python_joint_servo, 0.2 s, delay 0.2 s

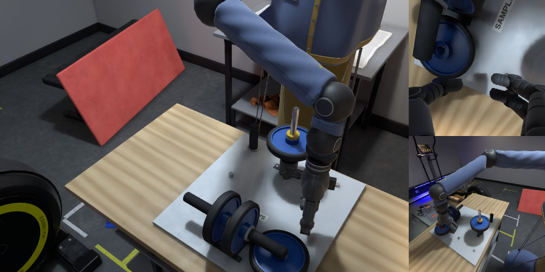R joints 95 -13 -109 66 -71 7 -25, 799 320 103, 11 2 -99, -96 -26 -11, 48, tips 0 -36 158, 15 34 160, -15 35 160. Torso joints 775. Camera 1461 477 947, -62 -45 -64, -56 83 -5
arm.servo_j([1.663, -0.221, -1.896, 1.151, -1.246, 0.115, -0.436])
arm.gripper.move(0.048)
arm.move_thumb(0.000, -0.036, 0.158)
arm.move_index(0.015, 0.034, 0.160)
arm.move_middle(-0.015, 0.035, 0.160)
torso.move(0.775)

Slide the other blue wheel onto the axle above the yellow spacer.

arm.servo_j([1.625, -0.224, -1.926, 1.098, -1.218, 0.109, -0.479])
arm.move_thumb(0.000, -0.036, 0.159)
